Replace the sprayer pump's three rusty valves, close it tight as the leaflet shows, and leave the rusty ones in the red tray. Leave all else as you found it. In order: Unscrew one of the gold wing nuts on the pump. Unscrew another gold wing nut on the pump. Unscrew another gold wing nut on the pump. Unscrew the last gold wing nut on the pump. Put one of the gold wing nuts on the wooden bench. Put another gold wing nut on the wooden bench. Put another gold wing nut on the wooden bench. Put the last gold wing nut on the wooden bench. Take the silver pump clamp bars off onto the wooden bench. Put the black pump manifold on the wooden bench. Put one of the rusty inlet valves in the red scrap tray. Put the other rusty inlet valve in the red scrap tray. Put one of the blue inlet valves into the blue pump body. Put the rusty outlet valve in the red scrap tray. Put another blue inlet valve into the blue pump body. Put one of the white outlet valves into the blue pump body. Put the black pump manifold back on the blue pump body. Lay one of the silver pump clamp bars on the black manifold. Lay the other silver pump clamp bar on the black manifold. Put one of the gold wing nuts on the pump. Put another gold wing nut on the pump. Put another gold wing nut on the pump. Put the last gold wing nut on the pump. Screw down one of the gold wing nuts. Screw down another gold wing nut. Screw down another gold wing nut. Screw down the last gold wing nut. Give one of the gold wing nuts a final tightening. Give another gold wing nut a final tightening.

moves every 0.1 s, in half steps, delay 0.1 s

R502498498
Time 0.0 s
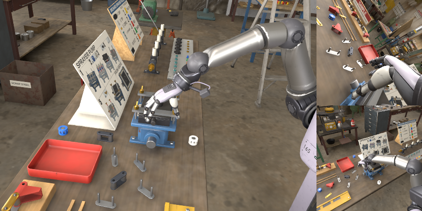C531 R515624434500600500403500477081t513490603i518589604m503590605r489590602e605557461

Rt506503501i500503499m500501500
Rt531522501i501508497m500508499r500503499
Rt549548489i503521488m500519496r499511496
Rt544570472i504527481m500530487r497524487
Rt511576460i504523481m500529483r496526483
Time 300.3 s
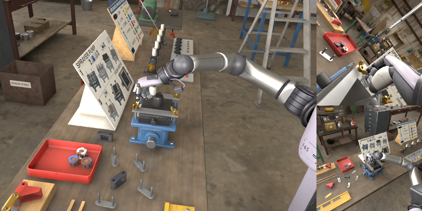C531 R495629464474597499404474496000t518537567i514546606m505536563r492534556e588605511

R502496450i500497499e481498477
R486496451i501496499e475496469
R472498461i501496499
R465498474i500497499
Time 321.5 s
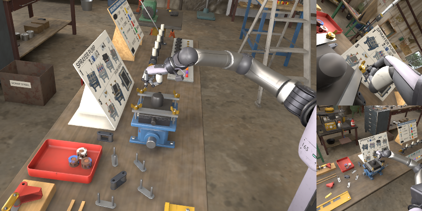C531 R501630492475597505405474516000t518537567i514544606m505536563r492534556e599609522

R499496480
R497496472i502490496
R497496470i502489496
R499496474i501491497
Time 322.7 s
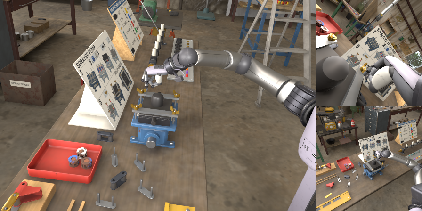C531 R500630491475597505405475517000t518537567i514540605m505536563r492534556e598608521

R494490500
R494476506i501493497
R498462508i501495498
R520450505
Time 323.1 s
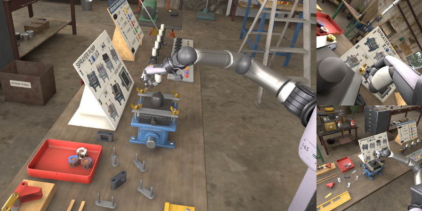C531 R499628491475597504405475516000t518537567i515537603m505536563r492534556e598608521

R548450496i500498499
R581464488500502500500i500501500
R605480481i500502501
R619490475500504500500i499505502
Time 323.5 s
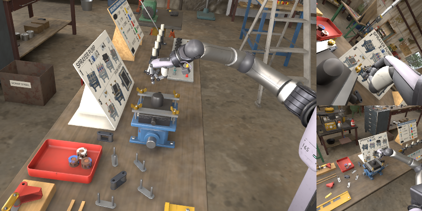C531 R507621491475597504405474516000t518537567i515535602m505536563r492534556e601607523

R619500473
R591530480i499503501
R555558489i500501500
R528558501i500501500
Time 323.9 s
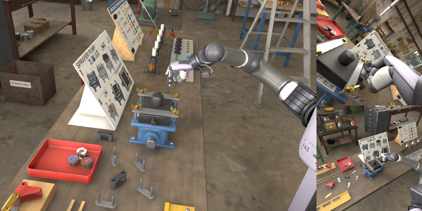C531 R524623488474596505405474517000t518537567i515539604m505536563r492534556e610610529

R518540509
R515516513
R517504515
R519500515
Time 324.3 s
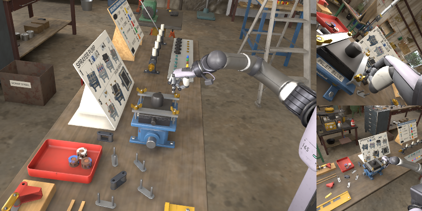C531 R526629489474597505405474517000t518537567i515539604m505536563r492534556e615614531

R523500517i499502501
R527500515
R532500509i499502501
R532498499i500499500
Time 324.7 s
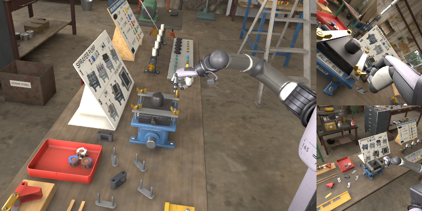C531 R529629491475597505405474517000t518537567i514543605m505536563r492534556e618615532

R533498489i500497499
R527498479i501494498
R521498471i501495499
R514498465i501494498
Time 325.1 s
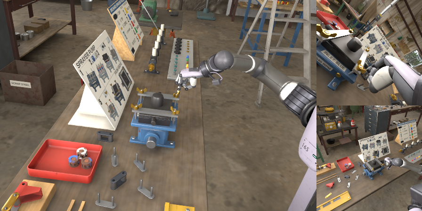C531 R533629491475597505405474517000t518537567i514546606m505536563r492534556e620616533

R506498460i501492498
Ri501493498
Ri501492498
Ri502489496
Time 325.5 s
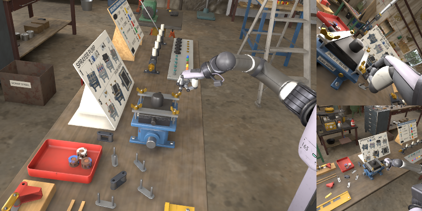C531 R534629489475597505405474519000t518537567i513546606m505536563r492534556e619615533

R499498474i502488496
Ri502489497
Ri502489496
hold
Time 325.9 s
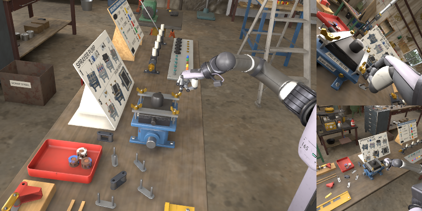C531 R534629488475597505405474519000t518537567i514543606m505536563r492534556e618615532

R499496478i502489496
R494496492
R490490502i502489496
R492468508
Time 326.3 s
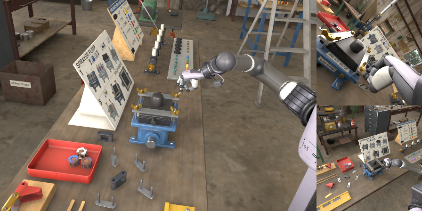C531 R534629488475597505405474518000t518537567i514540605m505536563r492534556e618615532

R492446504
R483442469500492502500i501492496
R473456429500484500500i500498499
R461476390500478500500i499502501
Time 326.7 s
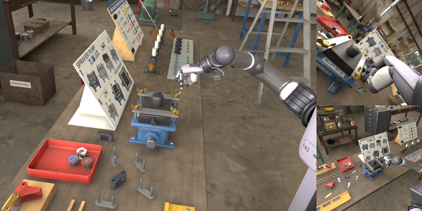C531 R532623487474597504405474516000t518537567i517533602m505536563r492534556e617614532

R456490368500474500500e414460452
R455496354500472500500i499504502e410462444
R457504358500472500500i499503501e415470440
R469532394e442490459
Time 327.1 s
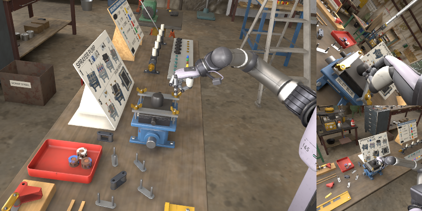C531 R525621467475597501403475503000t518537567i515537604m505536563r492534556e605607525

R483558439500488502500
R497556482
R506536506
R511514515
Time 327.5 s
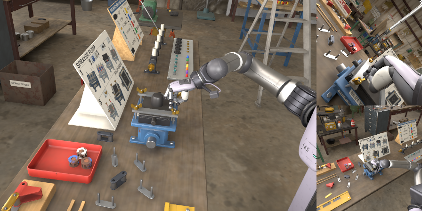C531 R522628457474597500403474496000t518537567i515538604m505536563r492534556e597607520

R513504517
R515502517i500502501
R517500517
R521500517
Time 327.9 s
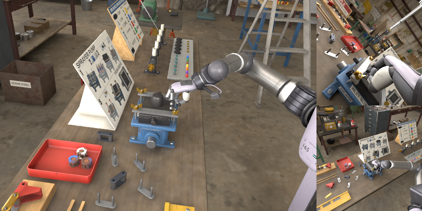C531 R524629460474597499404474496000t518537567i514541605m505536563r492534556e600608522

R525498513
R528498509
R530498503i500496499
R532498495
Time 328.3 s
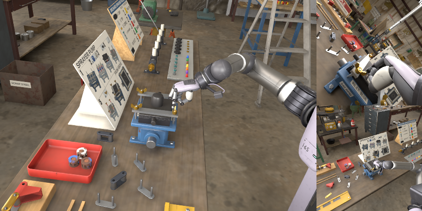C531 R527629462474597499404474496000t518537567i514544606m505536563r492534556e603609524

R531498487
R525498477i501494498
R517498469i501493498
R510498464
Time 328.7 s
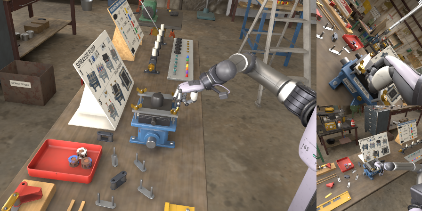C531 R531629461474596499404474496000t518537567i514543605m505536563r492534556e604609525

R504498462i501494498
Ri501494498
R501498472
hold
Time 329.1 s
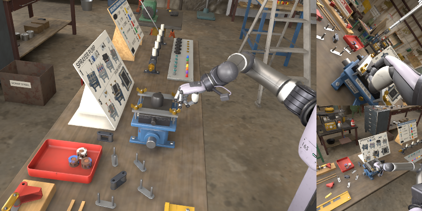C531 R531629458474597499403474497000t518537567i514540605m505536563r492534556e602608524

Ri501495498
hold
hold
hold
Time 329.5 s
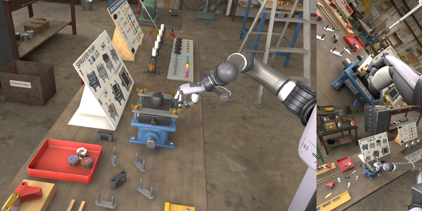C531 R531629458474597500403474497000t518537567i515539604m505536563r492534556e601608523

R499496488i501496498
R496492500
R494476506i501495498
R498456508500498498500i500497499
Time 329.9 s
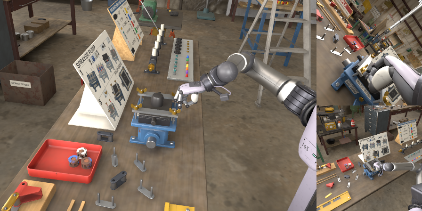C531 R531629458474597500403474496000t518537567i515537603m505536563r492534556e601608523

R516434497498502494500
R539422482499508486500
R562420463499512476500i499504502
R581422446499516470500i499505502e460442452
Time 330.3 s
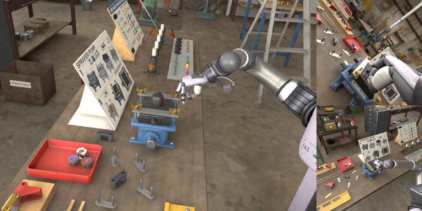C531 R533620457478598499402478498000t518537567i515535603m505536563r492534556e601605523

R591426438500518466500e457438442
R593432438500518466500e465434442
R570450455501514474500e478446455
hold
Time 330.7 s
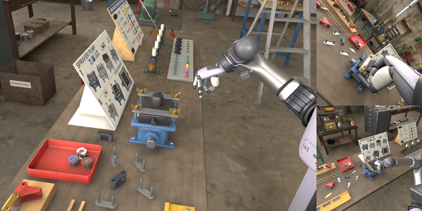C531 R547609449495600500400495507000t518537567i514540605m505536563r492534556e595596515

R519488489
R506496494
hold
hold
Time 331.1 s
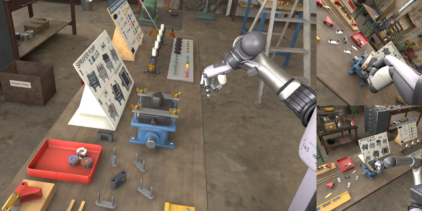C531 R551607447500600500400500510000t518537567i514540605m505536563r492534556e594592512

hold
Rt500500507i499507502m500500503
Rt498493525i499523504m500501517r499499511
Rt496472536i501538502m499519535r499506531
Rt496457529i503536499m498546538r497537545
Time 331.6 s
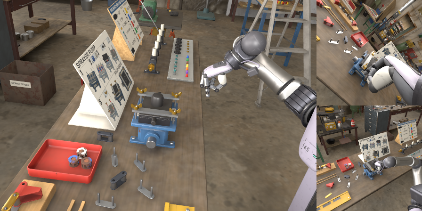C531 R551607447500600500400500510000t517537575i514548607m505536568r492533558e594592512

Rt497461514i504528496m499546525r499552536
Rt499475501i503516496m500533508r499546516
Rt499489498m500517500r500527501
Rr500512498
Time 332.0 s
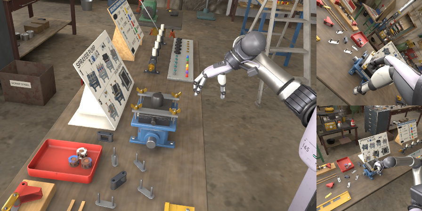C531 R551607447500600500400500510076t513494605i517584606m503581606r490578604e594592512

Rm500505500
hold
hold
hold
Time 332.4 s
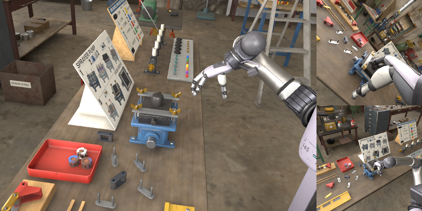C531 R551607447500600500400500510081t512490603i517586605m503589605r490589602e594592512

hold
hold
hold
hold
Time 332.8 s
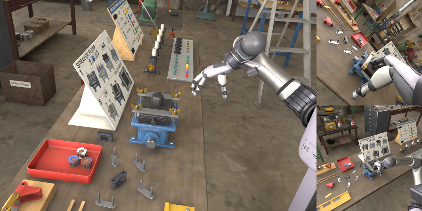C531 R551607447500600500400500510081t512490603i517586605m503590605r490590602e594592512

hold
hold
hold
hold
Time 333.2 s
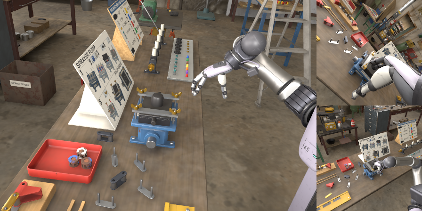C531 R551607447500600500400500510081t512490603i517586605m503590605r490590602e594592512

done
